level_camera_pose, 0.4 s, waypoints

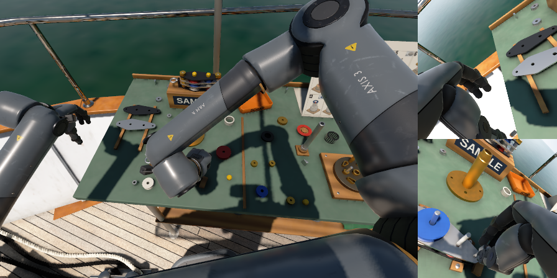R -41 542 265, 0 100 0, 35 0 94, 6, tips 17 35 123, 24 57 124, 6 58 124, -13 42 57. L -424 489 392, -2 100 -1, 17 -1 -98, 68, tips 17 -4 124, 27 -89 125, 6 -89 125, -13 -40 67. Base. Head -10 54. Camera 609, 0 81 59, 100 0 0
R490636316500600500535500594006t500500500i500500500m500500500r500500500 L394622348498600499517499402068t500500500i500500500m500500500r500500500 B500500500 E500500

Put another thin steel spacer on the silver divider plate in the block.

R490642316500600500535500594000t501516494i499493498m500492496 Lm500499500
